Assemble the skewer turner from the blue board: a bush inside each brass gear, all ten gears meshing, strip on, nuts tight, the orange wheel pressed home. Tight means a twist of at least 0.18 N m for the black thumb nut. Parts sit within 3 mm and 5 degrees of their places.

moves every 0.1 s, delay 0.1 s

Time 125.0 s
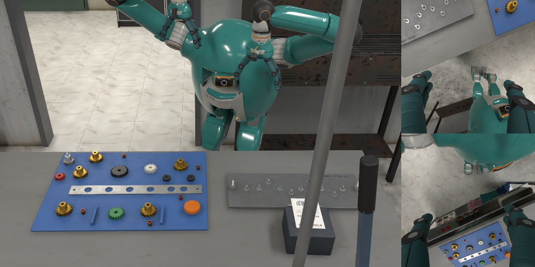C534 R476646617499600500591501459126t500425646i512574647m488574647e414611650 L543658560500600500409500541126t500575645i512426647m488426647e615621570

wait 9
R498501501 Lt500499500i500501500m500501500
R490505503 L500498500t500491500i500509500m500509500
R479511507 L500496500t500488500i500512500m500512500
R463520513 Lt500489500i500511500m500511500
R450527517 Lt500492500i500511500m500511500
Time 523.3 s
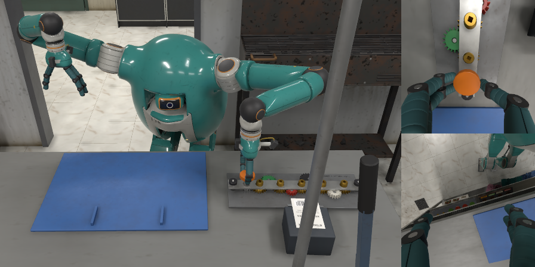C534 R375672573499600500597501475126t500425646i512574647m488574647e333640628 L532706494500600499499499400038t500527645i512471645m488472646e588651544

L500498500
L501498500
hold
hold
hold
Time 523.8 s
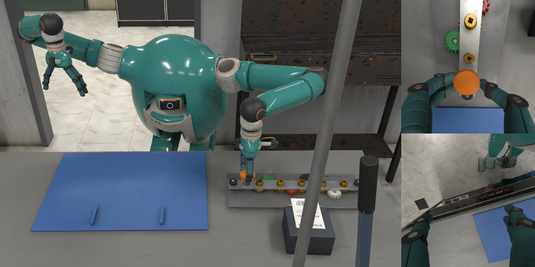C534 R375672572499600500597501475126t500425646i512574647m488574647e333640627 L533705494500600500499500400038t500527645i512471646m488472646e588651544

L500498500
L500497500
hold
hold
L499501500
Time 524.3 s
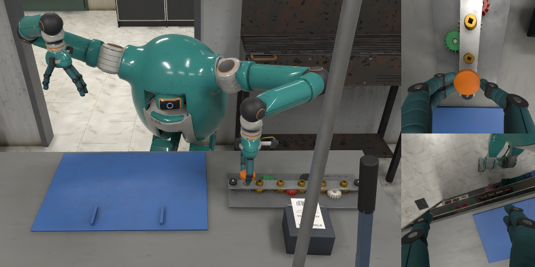C534 R375672572499600500597501475126t500425646i512574647m488574647e333640627 L533705494500600500499500400038t500527645i512471646m488472646e588651544

L500504500
L500504500
hold
hold
L500500500
hold
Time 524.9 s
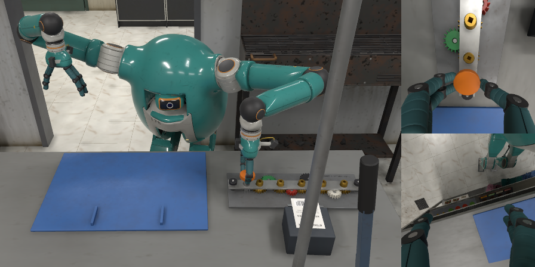C534 R375672572499600500597501475126t500425646i512574647m488574647e333640627 L532705494500600500499500400038t500527645i512471646m488472646e588651544

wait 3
Lt500490497i500508498m500507498
Lt500499500i500501500m500501500
Lt500502500i500499500m500499500
Lt500503500i500497500m500497500
Lt500503500i500496500m500496500
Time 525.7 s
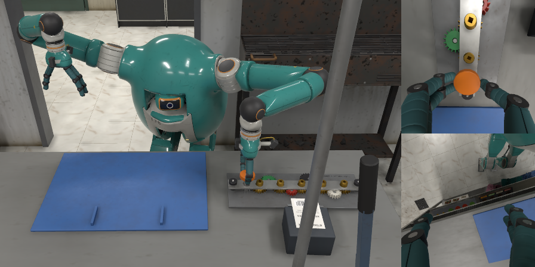C534 R375672572499600500597501475126t500425646i512574647m488574647e333640627 L532705494500600500499500400042t500530645i512470646m488471646e588651544

Lt500508500i500492500m500491500
Lt500508500m500493500
Li500496500
hold
hold
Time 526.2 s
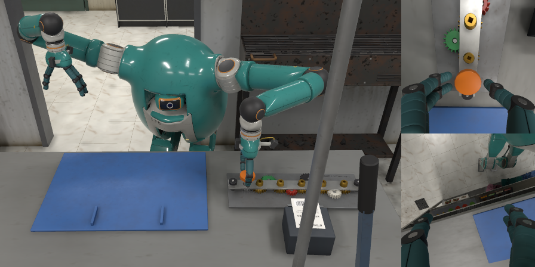C534 R375672572499600500597501475126t500425646i512574647m488574647e333640627 L532705494500600500499500400058t500538645i512463646m488463646e588651544

L500497500
L500491500
L500479499
L500463499
L501453502
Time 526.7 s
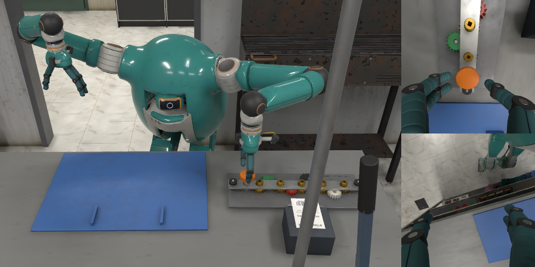C534 R375672572499600500597501475126t500425646i512574647m488574647e333640627 L533696494500600500499500400059t500539645i512463646m488462646e587649544

L501450505
L501459508501500500500
L501472509
L502487507
L501495504
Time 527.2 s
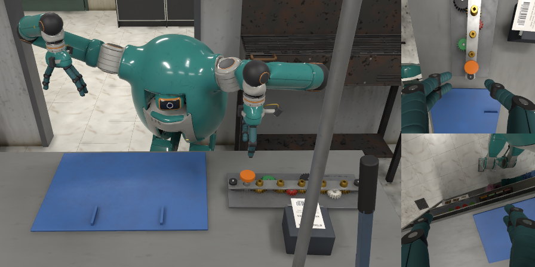C534 R375672572499600500597501475126t500425646i512574647m488574647e333640627 L533677498499600501498501400059t500539645i512463646m488462646e586646544

hold
hold
hold
hold
hold
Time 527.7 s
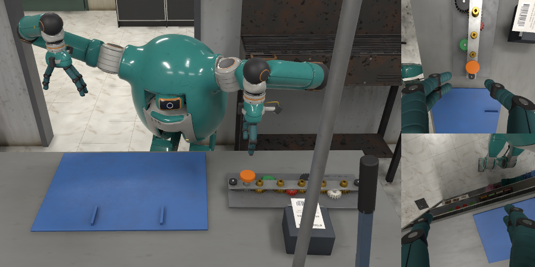C534 R375672572499600500597501475126t500425646i512574647m488574647e333640627 L533677498500600501498501400059t500539645i512463646m488462646e586646544

hold
hold
hold
hold
hold
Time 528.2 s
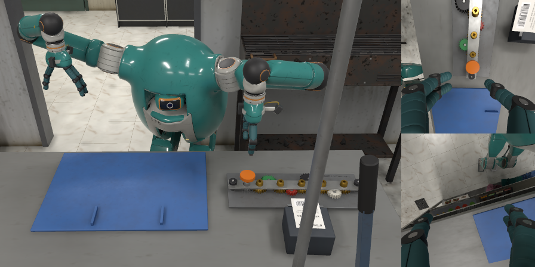C534 R375672572499600500597501475126t500425646i512574647m488574647e333640627 L533677498500600501498501400059t500539645i512463646m488462646e586646544

done
